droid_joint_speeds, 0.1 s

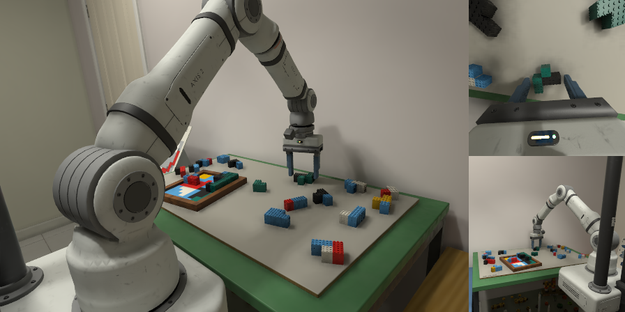R joints -11 46 85 0 49 -6, 668 120 37, 0 0 -100, -29 96 0, 69. Torso joints 553. Base. Camera -61 -403 363, 63 73 -27, 74 -67 -8

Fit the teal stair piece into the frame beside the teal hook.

[0.00, 0.00, 0.01, 0.00, -0.01, 0.00, 0.55, 0.000, 0.000, 0.000, 0.00]
